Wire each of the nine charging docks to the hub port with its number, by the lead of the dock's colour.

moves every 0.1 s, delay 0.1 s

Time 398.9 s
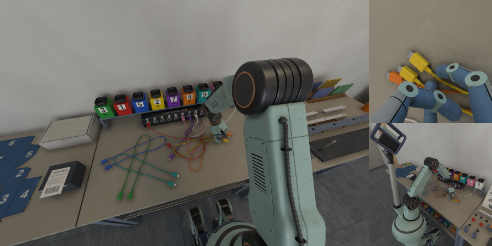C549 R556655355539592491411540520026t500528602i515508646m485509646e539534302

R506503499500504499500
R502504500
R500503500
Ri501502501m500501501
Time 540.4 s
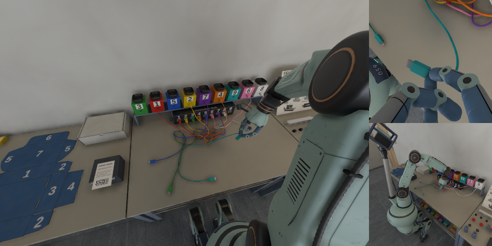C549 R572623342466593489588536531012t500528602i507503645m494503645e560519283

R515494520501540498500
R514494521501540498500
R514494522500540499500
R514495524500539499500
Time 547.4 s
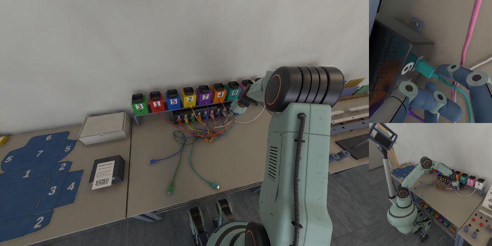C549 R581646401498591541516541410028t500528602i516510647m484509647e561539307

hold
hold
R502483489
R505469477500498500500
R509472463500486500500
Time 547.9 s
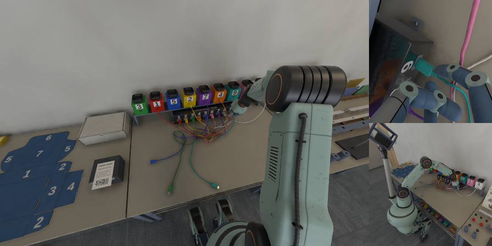C549 R581643399498591541516541410026t500528602i515509647m485509647e561537304

R511485456500473500500
R507494455500466501500
R500499457499463501500
R493501460499461501500
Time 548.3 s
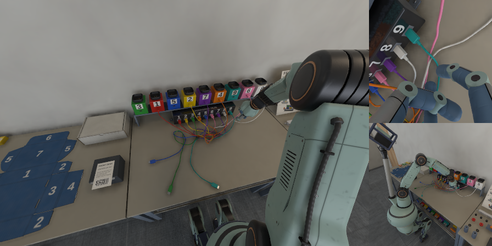C549 R584635382485591539544542421026t500528602i515509647m485509647e563527294

R489501463499460501500
R485501466499459501500
R482501469499459501500
R481501472499459501500
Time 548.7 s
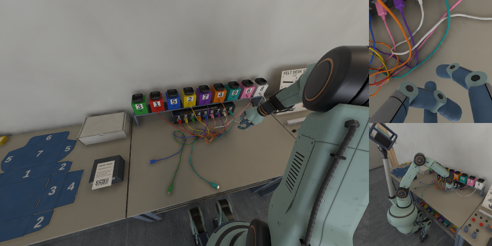C549 R579635365466591524581542458026t500528602i515509647m485509647e566525291

R481502473498459501500
R481502474498459501500
R481502475498459501500
R481501475498459501500
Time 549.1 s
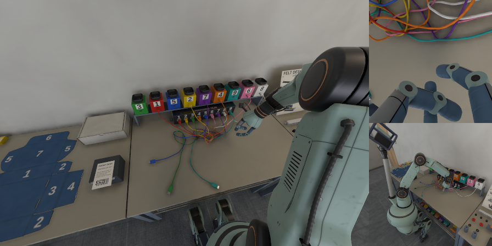C549 R570636352458591499590542511026t500528602i515509647m485509647e565526292

R481501475499459501500
R480501475499459500500
R479501475499459500500
R479501475498459500500
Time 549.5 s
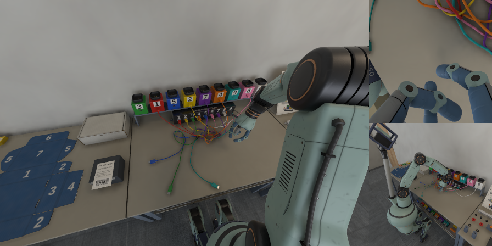C549 R562636341466590474567543561026t500528602i515509647m485509647e559526293

R480502475498459500500
R479502475499460500500
R478502475499460500500
R477503474499460499500
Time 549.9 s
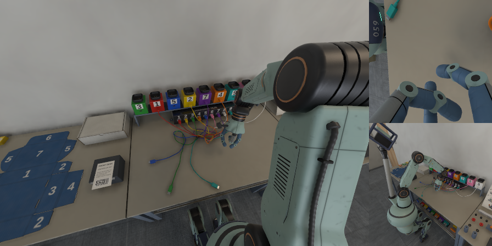C549 R554637329488590458520544588026t500528602i515509647m485509647e551524291

R477504473499460499500
R476504471499462500500
R474504470500462500500
R473504469500462499500
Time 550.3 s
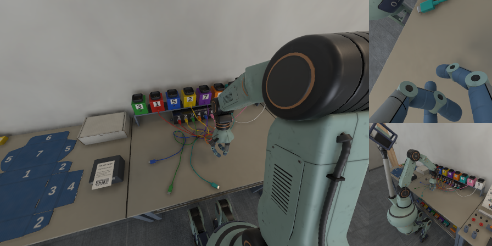C549 R544638317515589458468545583026t500528602i515509647m485509647e542520285

R472505466500463499500
R471507465499468500500
R471510466499474500500
R477514472500485500500
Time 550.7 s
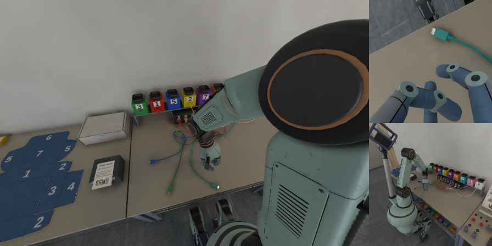C549 R533641304536589472430546555026t500528602i515509647m485509647e535516276

R484516480
R492510489
R497504496
hold
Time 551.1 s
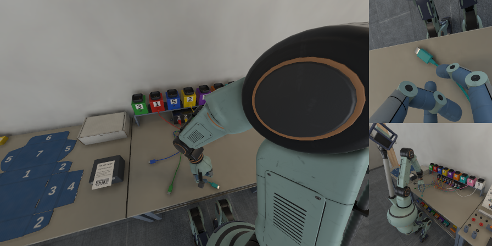C549 R525646294540589478423546544026t500528602i515509647m485509647e530517275

R500500501
hold
hold
R509509496500499501500
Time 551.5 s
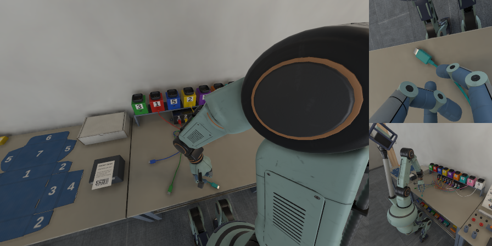C549 R525647295540589478423546545026t500528602i515509647m485509647e530517275

R516518492500498502500
R514519493500498502500
R507515497
R502511499
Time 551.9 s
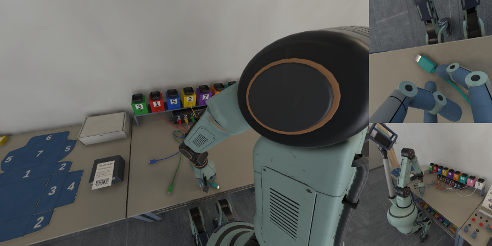C549 R530653292538590478421544543026t500528602i515509647m485509647e530518278

R500508500
hold
hold
Ri490496500m509497500
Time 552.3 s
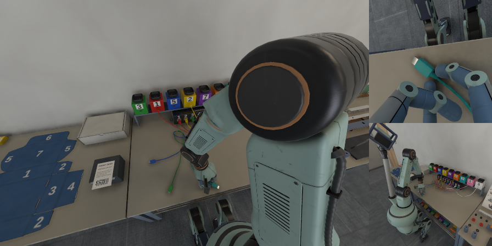C549 R530656292538590479421544543025t500528602i515507646m485507646e529519280

Ri481491491m520491490
Ri484492492m517492491
Ri487495492m513494492
Ri489499495m512498494
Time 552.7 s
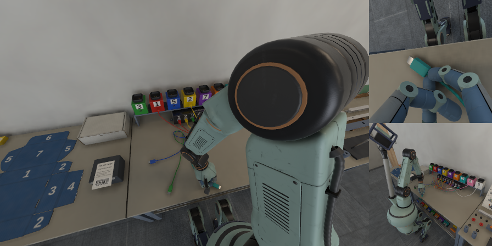C549 R530656292538590478421544543012t500528602i507501644m494501643e529520280

R500500500
Ri490500495
hold
Ri490500495
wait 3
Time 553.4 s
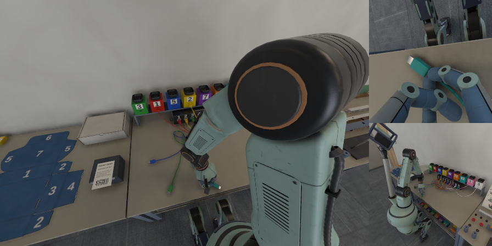C549 R530656292538590478421544543012t500528602i507501644m494501644e529520281

hold
hold
hold
hold
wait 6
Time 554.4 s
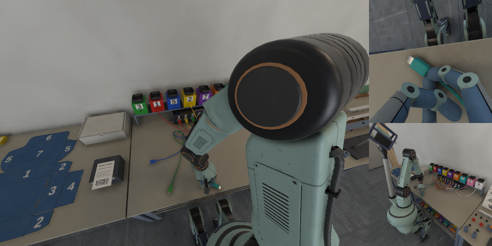C549 R530656292538590478421544543012t500528602i507501644m494501644e529520281

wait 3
R510489506
R521477513500502500500
R529475519500513500500
R532478523500525500500
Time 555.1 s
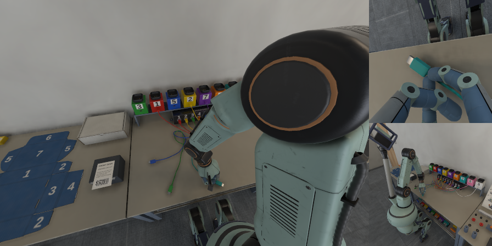C549 R535651295538590478421543544011t500528602i507501644m494501644e533517277

R533481524500533499500
R532484523500536499500
R529486522501537500500
R527488522501537500500
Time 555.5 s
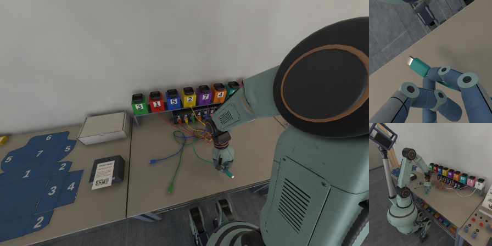C549 R548643304524590464448543574012t500528602i507501644m494501644e542516277

R526489520500538499500
R525489520500539499500
R523489521501539499500
R522490521501539499500
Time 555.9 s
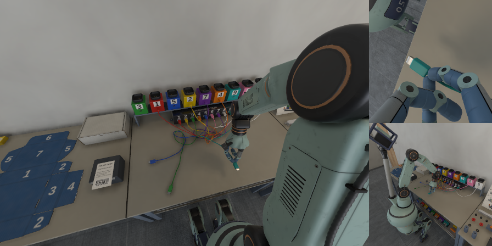C549 R559637313500590457497543590012t500528602i507501644m494501644e549517281

R521489520501539500500
R519490520501539500500
R519490520501539499500
R518489520500539499500
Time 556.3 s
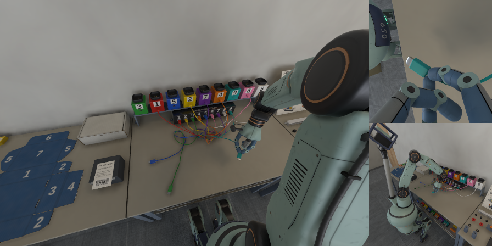C549 R567633322477591466549542577012t500528602i507501644m494501644e557519284

R517489521500540500500
R516490522501539500500
R516490522501539499500
R515489522500540499500
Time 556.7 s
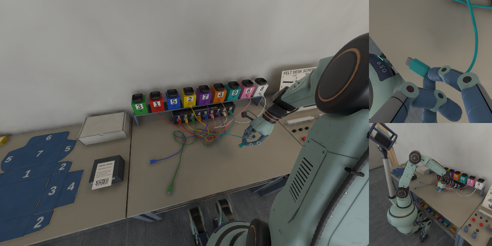C549 R575628332462591484584541536012t500528602i507501644m494501644e562519283

R514489524500539499500
R514490525501539499500
R513490526501539499500
R512490528500539499500
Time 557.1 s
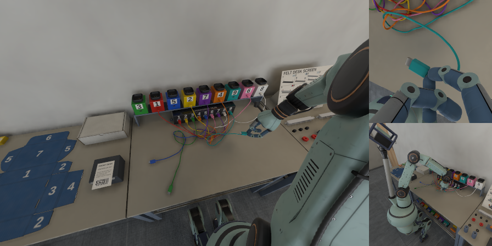C549 R581623343461592508590540483011t500528602i507501644m494501644e563518280

R510492530500539499500
R509493533500539499500
R507493535500537499500
R505493539500537499500
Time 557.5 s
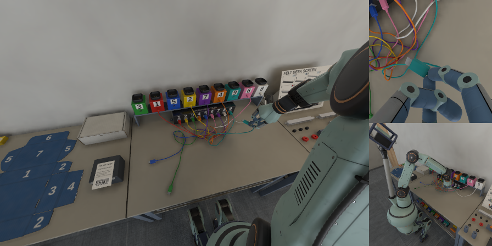C549 R586620357472592528566539436012t500528602i507501644m494501644e562517279

R503495542500535499500
R502497545500531499500
R500502551500519499500
R497506554501507500500
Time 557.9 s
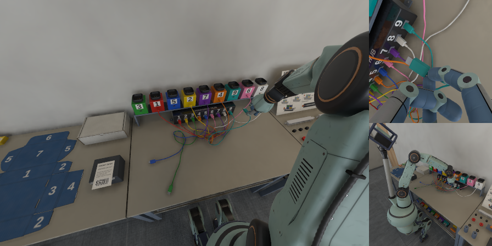C549 R589617375490593537526538411012t500528602i507501644m494501644e560519284

R494510553
R492512548
R491512538
R493509529
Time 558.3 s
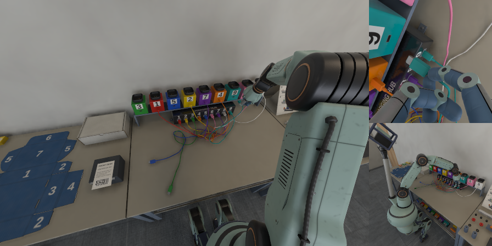C549 R587621397493592537520538410012t500528602i507501644m494501644e563531298

R496505516
hold
hold
hold
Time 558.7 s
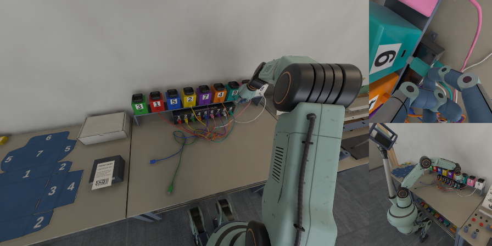C549 R585623405493592538520538410012t500528602i507501644m494501644e564536304

hold
hold
hold
hold
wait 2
